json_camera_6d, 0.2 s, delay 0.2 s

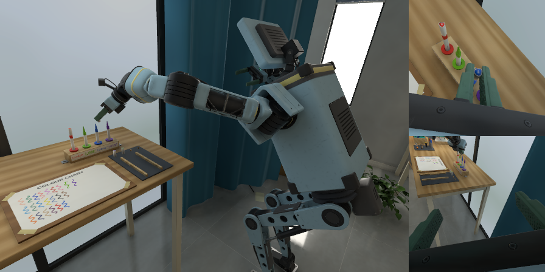R 212 -320 1208, -93 30 -22, -38 -69 62, 110. L -442 -79 919, -75 61 24, -2 -40 92, 10. Base. Camera 472, 6 -92 -40
{"right": {"position": [0.212, -0.320, 1.208], "rotation": [-0.034, -0.659, -0.751, -0.376, -0.688, 0.621], "gripper": 0.110}, "left": {"position": [-0.442, -0.079, 0.919], "rotation": [-0.657, -0.686, -0.313, -0.025, -0.396, 0.918], "gripper": 0.010}, "base": [0.000, 0.000, 0.000]}

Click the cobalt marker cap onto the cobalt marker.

{"right": {"position": [0.212, -0.320, 1.208], "rotation": [-0.033, -0.659, -0.751, -0.377, -0.688, 0.620], "gripper": 0.110}, "left": {"position": [-0.459, -0.071, 0.923], "rotation": [-0.657, -0.686, -0.313, -0.023, -0.397, 0.918], "gripper": 0.000}, "base": [0.000, 0.000, 0.000]}
